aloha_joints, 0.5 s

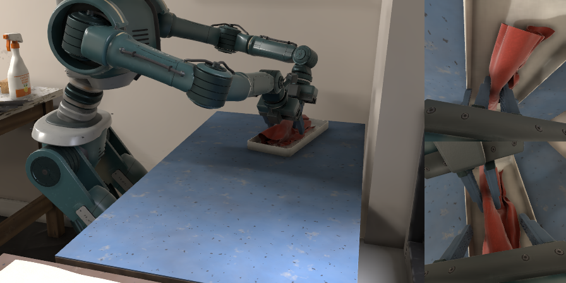R joints 73 14 -91 83 -109 43 4, 513 113 39, 25 59 -77, 92 -39 0, 87. L joints 72 35 -79 71 100 -81 -80, 528 158 36, -15 -39 -91, 93 -37 0, 18. Torso joints 317. Base. Camera 502 -1342 475, -13 94 -32, 99 15 1
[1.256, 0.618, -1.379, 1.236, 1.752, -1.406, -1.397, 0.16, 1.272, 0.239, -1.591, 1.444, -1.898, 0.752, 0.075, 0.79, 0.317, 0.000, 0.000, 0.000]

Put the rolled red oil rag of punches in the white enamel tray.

[1.257, 0.619, -1.378, 1.237, 1.753, -1.406, -1.396, 0.08, 1.283, 0.238, -1.506, 1.343, -1.555, 0.937, -0.105, 0.80, 0.317, 0.000, 0.000, 0.000]
